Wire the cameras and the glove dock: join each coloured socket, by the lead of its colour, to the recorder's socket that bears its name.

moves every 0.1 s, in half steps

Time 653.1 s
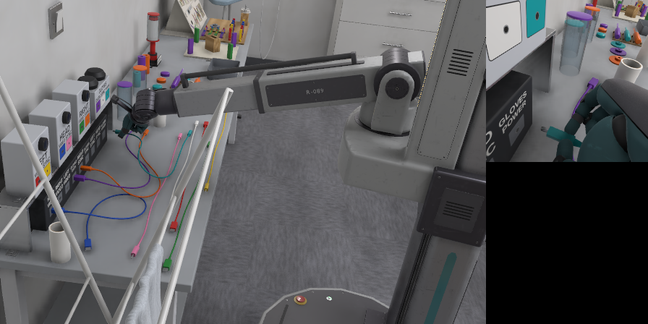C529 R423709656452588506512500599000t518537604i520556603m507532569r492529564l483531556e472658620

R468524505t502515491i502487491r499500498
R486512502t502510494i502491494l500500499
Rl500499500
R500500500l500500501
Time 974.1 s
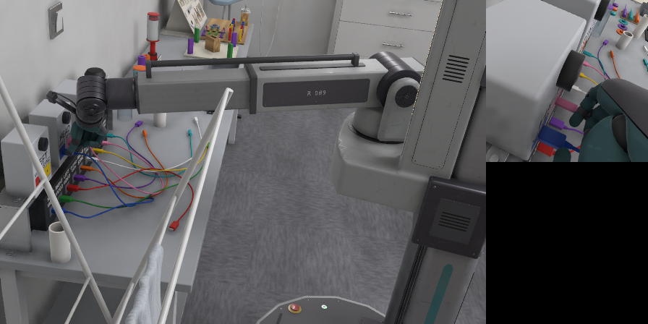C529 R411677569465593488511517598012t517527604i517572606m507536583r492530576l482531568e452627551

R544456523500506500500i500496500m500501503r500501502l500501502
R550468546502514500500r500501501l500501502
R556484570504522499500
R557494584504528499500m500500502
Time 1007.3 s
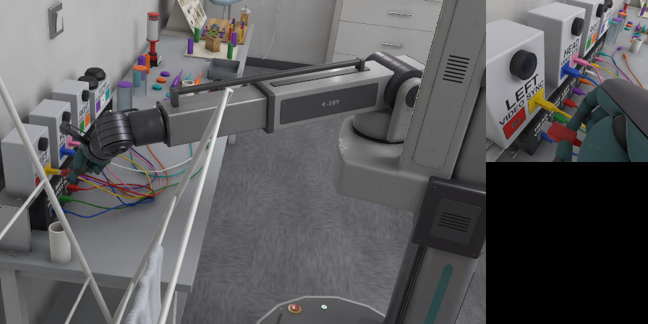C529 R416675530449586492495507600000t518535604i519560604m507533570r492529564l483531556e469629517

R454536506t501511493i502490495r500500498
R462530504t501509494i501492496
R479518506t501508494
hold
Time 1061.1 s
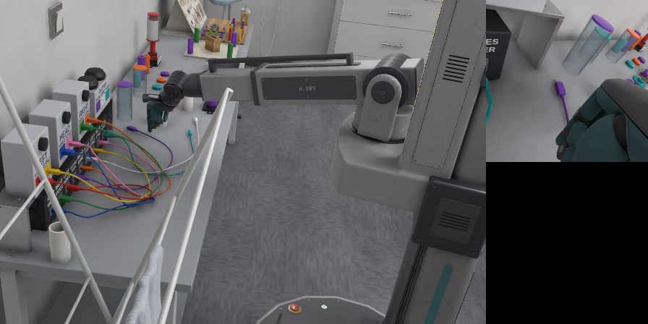C529 R447704663486599494460500592000t522545580i518549619m506536587r491531578l480532571e490648632

R500462500
R500466500
R498478500
hold
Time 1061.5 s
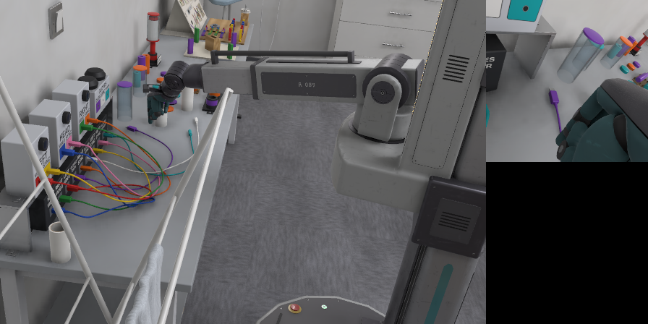C529 R447697663486599494460500592000t522545580i518549619m506536587r491531578l480532571e490642631

hold
hold
Rt499500502i499503501
Rt498497516i498516504
Rt496479535i497535503
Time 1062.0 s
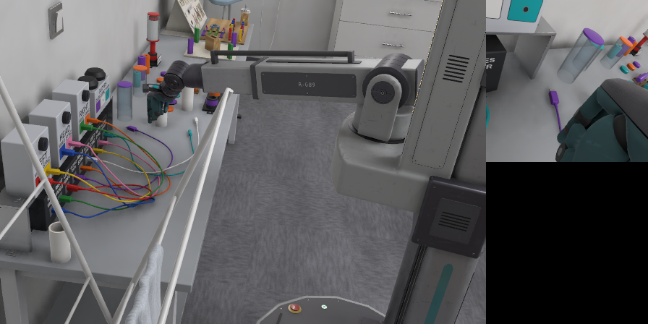C529 R447697663486599494460500592000t521544589i516559622m506536587r491531578l480532571e490643631

Rt495458538i499546499l501500499
Rt496452526i500538496
Rt498467510
Rt499480501l501501500
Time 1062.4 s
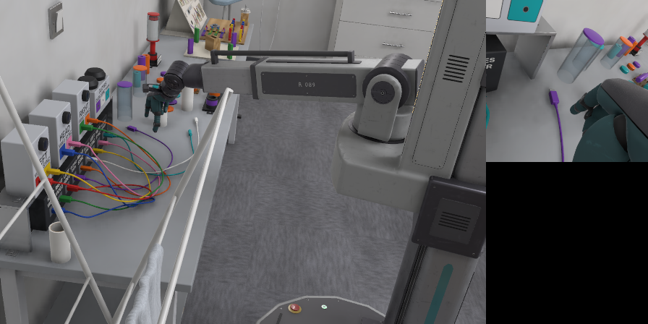C529 R447697663486599494460500592058t516497623i516602619m506536587r491531578l481532570e490643631

hold
Rt499495499
R503500504500504502500t500503499i500497501
R505498507501510504500t500508500i500494502
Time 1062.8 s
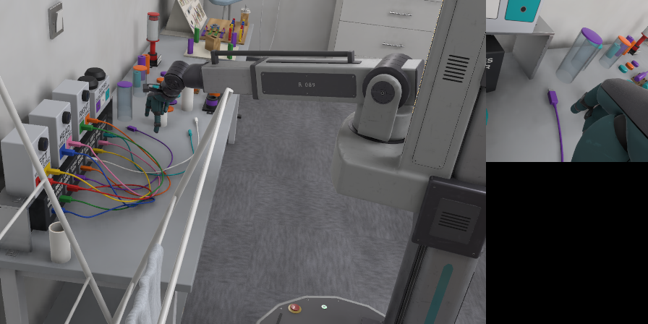C529 R447697664485599495462499593061t515493622i516602619m506536587r491531578l481532570e490643631

R510498511499518508500t500510500i500491503
R514498514500526512500t499510500i499490502
R519498515501532516500t499510495i499489495
R519498517501534516500t500511488i500490491
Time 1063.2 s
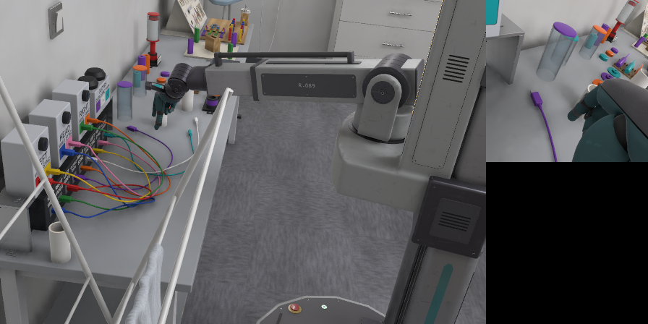C529 R450696666476597498478497598045t515504621i515590621m506536587r491531578l481532570e493644630

R519498517501534516500t501510487i501490486
R519498517500534514500t501509489i501491487
R519498515500534514500t501509493i501490492
R519498515501534516500t501509495i501490497
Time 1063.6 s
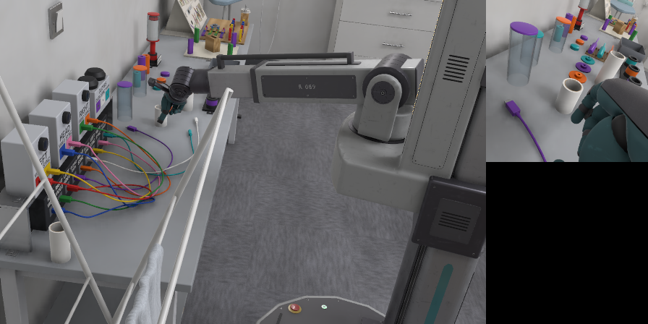C529 R454695670464593506507496600023t516518606i516576605m506536586r491531578l481532570e495645629

R517498517501534516500t501510497
R517498517499534516500t501504499i501495500
R505506519498532514500t501504499i501495499
R488522526500532514500
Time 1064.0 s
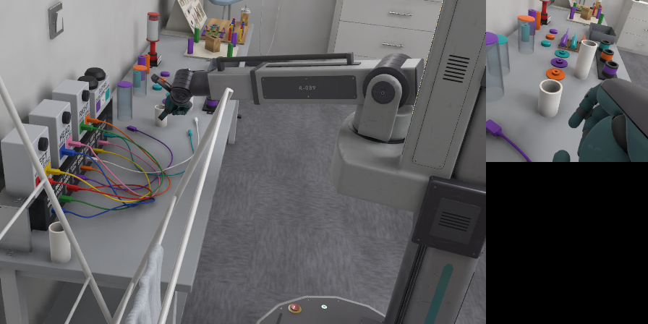C529 R456696674456589515531499595012t517525604i518569605m506536586r491531578l481532570e495646628

R465536532502524510500t500503500
R444548532501514506500t500501500i499500500
R434554529t500503499i501495498m500500499r500499498l501500499
R432554528t500499500i500500501m500501501r500500499l501500500
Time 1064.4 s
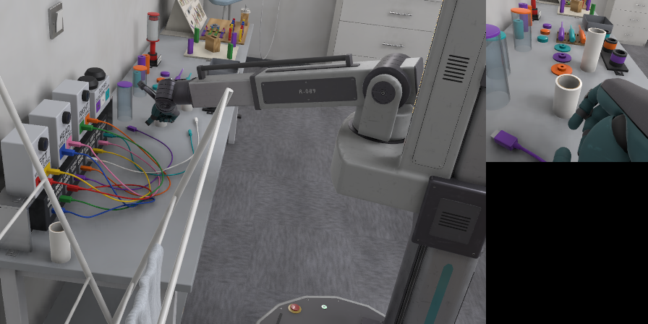C529 R444706681454587520540500592008t517528603i518566604m506536586r491531578l481532570e483656633

R439546524500500500500t500501500i500498500
R451538520i499502501r500500501
R468526514
R485512507
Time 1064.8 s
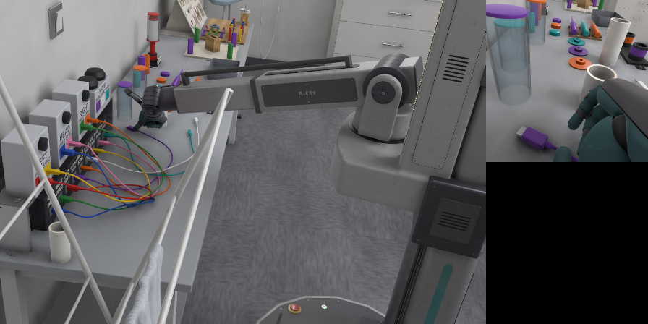C529 R435713685454587520540500591009t517528604i518567605m506537587r491531579l482532570e472664638

R496502501
Rr500500499
hold
hold
R487506506
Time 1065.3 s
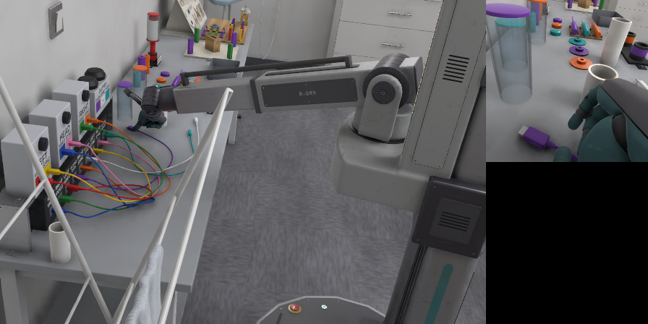C529 R435713685454587520540500591009t517528604i518567605m506537587r491531578l482532570e471664638

R474510513
R470514515
R474516514
R481518509
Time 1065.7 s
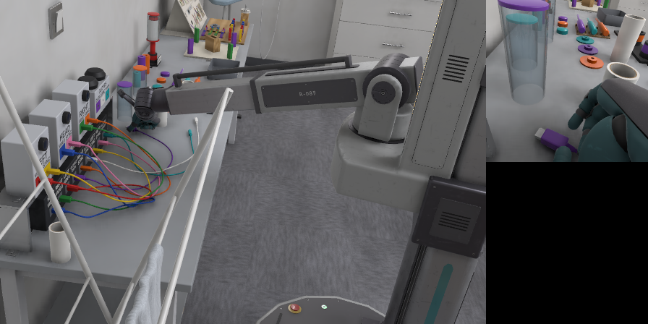C529 R429716688454587520540500591009t517528604i518567605m506537587r491531578l482532570e466667641

R489518506
R494518503
R496518503
hold
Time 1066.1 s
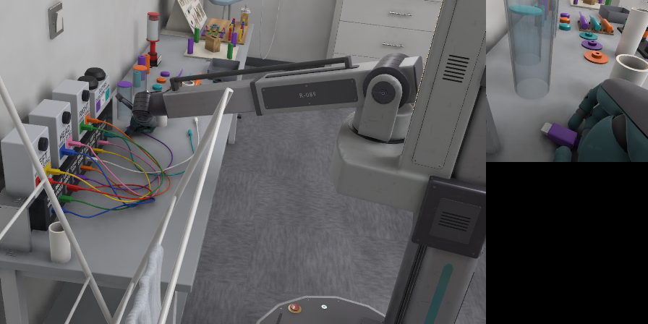C529 R428720688454587520540500591008t517528604i518567605m506537587r491531578l482532570e464670641

hold
R500504500498498500500
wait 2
Rt500501500i500499501
Rt500505500i500496500
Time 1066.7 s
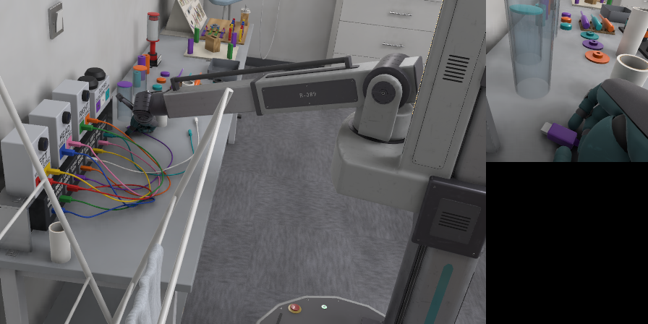C529 R428720688454587520540500592008t517529604i518567605m506537587r491531578l482532570e464670642

hold
Ri500496500
Ri501496500
Rt500501500i501496499
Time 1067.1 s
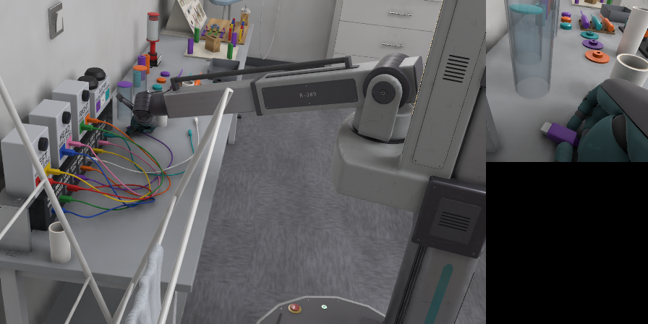C529 R428720688454587519540500592002t518533604i518562604m506537587r491531578l482532570e464670642

Rt500500499m500499499
Rt501508495i502491494m500498496r500499496l501499498
Rt501516491i503484489l501499496
Rt501518491i503483489m500498496r500499496l502499496
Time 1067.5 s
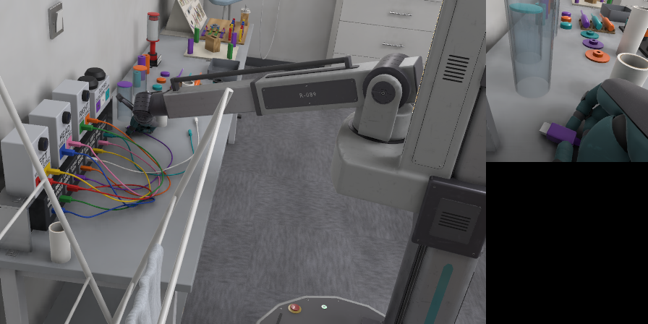C529 R428720688454587519540501592000t518534603i520560603m506535584r491531576l482531568e464670642

Rt501513494i502487493m501498496r500499496l502500496
Ri502488494m501498496r500499496l502500496
Rt502515492i503487492m500499496r500499496l501499496
Rt502517490i504485490m500499496r500499496l501499496
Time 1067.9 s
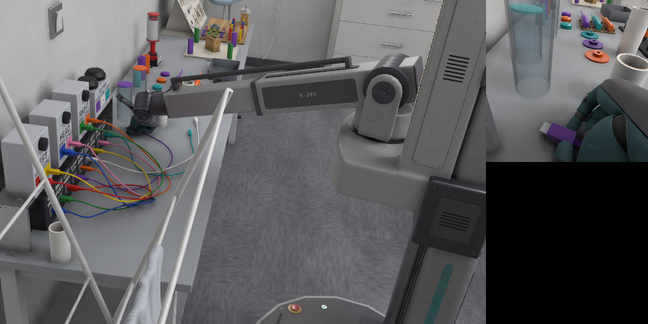C529 R428720688454587519540501592000t518535604i519560603m507533580r492530572l484531563e464670642

Rt502518488i504483488m500499496r500499496l500499496
R498502502t502519488i504482488m500499496r500499496
R500494502m500499496r500499496l500500498
R500484502m500499496r500500496
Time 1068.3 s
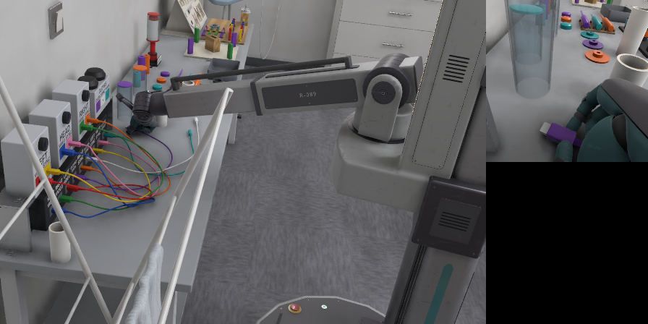C529 R428720688454587519540501592000t518535604i519559603m507532575r492528568l483530559e464670642

R498476502t502517489i503484489m500500496r500500496l501501499
R498476500t502513492i503487492m500500497r500500496l501501498
R500486500t501508495i501492496m500500497r500500496l500501498
Rm500500498
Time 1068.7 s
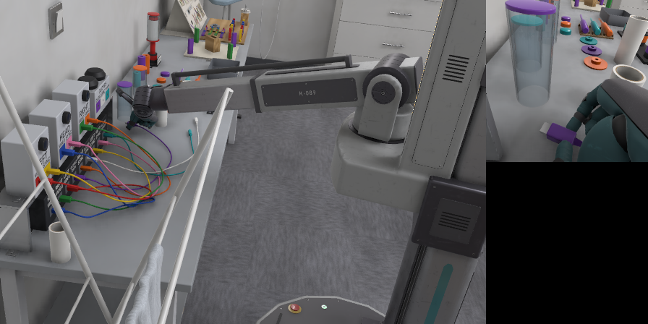C529 R428715688454587519540501592000t518535604i519560603m507532571r492528565l484531556e465666642

Ri502491495m500501499l500500501
hold
R500496500
R500480500
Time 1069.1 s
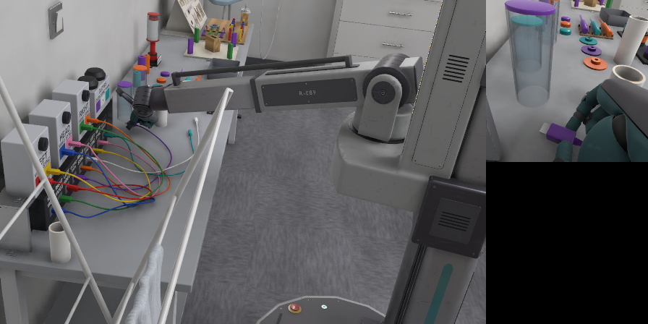C529 R428715688454587519540501592000t518535604i519560604m507532570r492528563l483531556e465666642

R502458498
R508438487500496500500
R515424471500492500500
R519416454500488500500
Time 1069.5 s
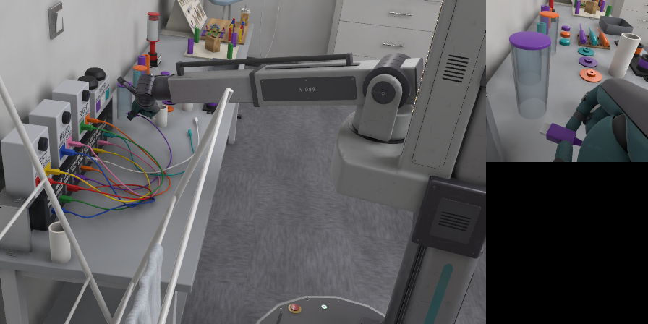C529 R429705686454587519538501593000t518535604i519560604m507533570r492528563l483531556e468655639

R519414442502486500500t501509495i502489494r500501499
R517420432500486500500t501511493i502487492
R513426423500484500500t501513492i502486491
R510430417498482500500t502515491i501484489
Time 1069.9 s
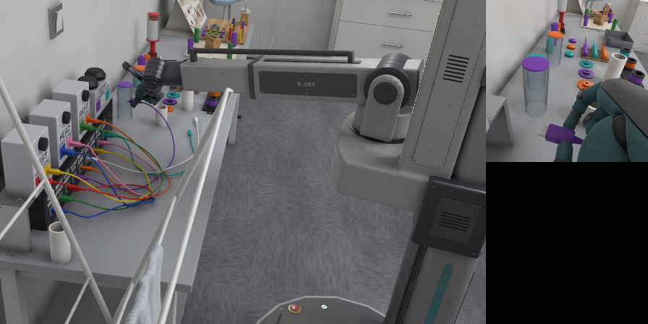C529 R433687673452587514528500596000t518535604i522560604m507533570r492529564l483531556e476640627

R508436415496482501500t502517489i500483487
R500442413492480503500t503519488i502481486
R491456410488478504500
R475480423487478506500i504482487
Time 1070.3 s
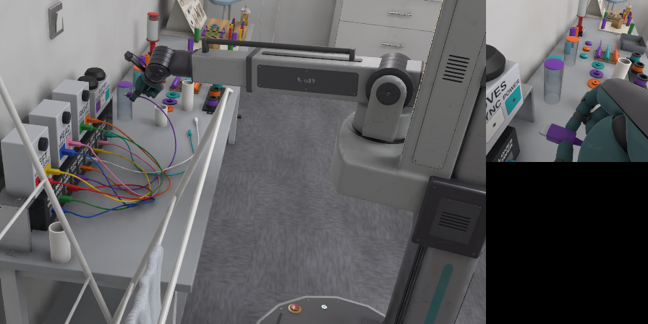C529 R433673651449586502513505599000t517535604i519559604m507533570r492529564l483531556e482628614

R460504442489482506500
R448526470490488504500
R446538491t503517489i504484489
R450538504t503518488i504483488
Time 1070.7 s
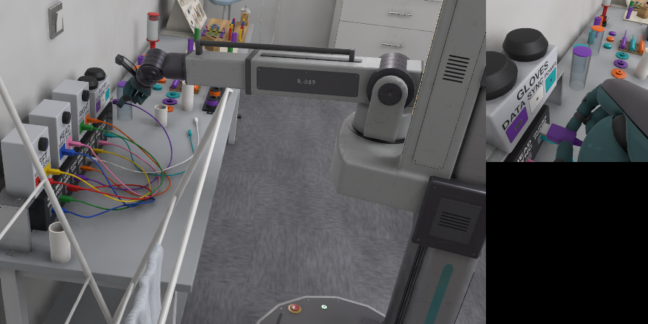C529 R425676642447584493503511599000t517535604i519559604m507533570r492529564l483531556e476631612

R460532505t503519487i504482487
R478520504t502515490i503485490
R492506503t502510494i502490494m500499499r500500498l501500500
Rt502508495i501492495
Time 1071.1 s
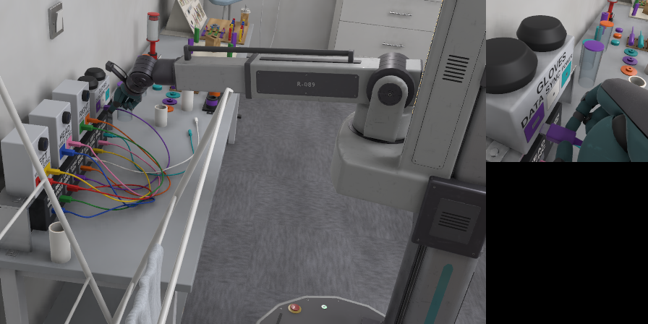C529 R418682643447584492503511599000t518535604i519560604m507532570r492529563l483531556e471635612

Ri501491495r499500499
Rl500500501
hold
hold
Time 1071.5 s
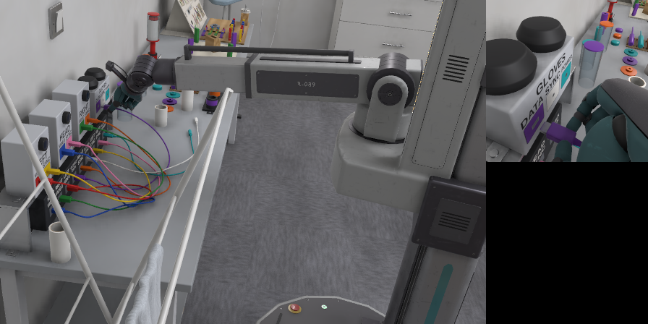C529 R418681643447584492503511599000t519535604i519560604m507532569r492529563l483531556e471635612

R492502503500496500500
R487502506500494500500m500501501l501500501
R491502506
hold
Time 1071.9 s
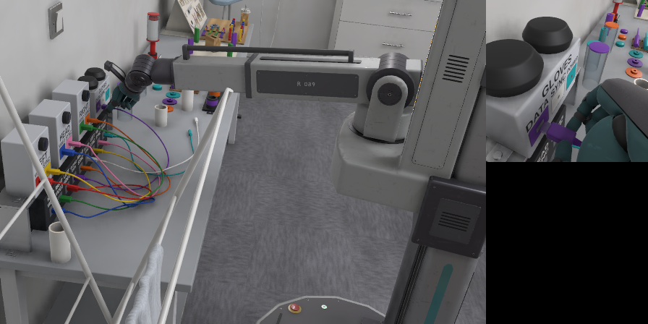C529 R417682643447584491501511599000t519535604i519560604m507532569r492529563l483531556e470635614

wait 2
R496500501
R492500501
R492500501
R492500501
